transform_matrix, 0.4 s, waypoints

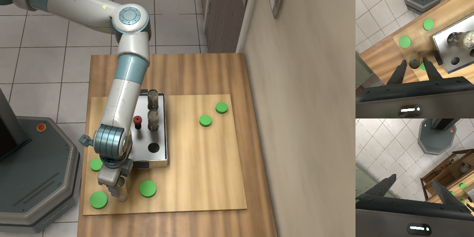R 441 -281 321, 0 0 -100, 0 100 0, 128. L 687 162 124, 0 0 -100, -50 87 0, 58. Base. Camera 1124 -74 1252, -37 39 -85, 68 73 4
right matrix: -1.000 0.000 -0.003 0.441 0.000 1.000 0.001 -0.281 0.003 0.001 -1.000 0.321; gripper: 0.128
left matrix: -0.868 -0.497 0.003 0.687 -0.497 0.868 0.005 0.162 -0.005 0.003 -1.000 0.124; gripper: 0.058
base: 0.000 0.000 0.000

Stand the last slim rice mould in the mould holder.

right matrix: -1.000 0.000 -0.004 0.441 0.000 1.000 0.000 -0.281 0.004 0.000 -1.000 0.321
left matrix: -0.865 -0.501 0.005 0.687 -0.501 0.865 0.006 0.162 -0.007 0.002 -1.000 0.113
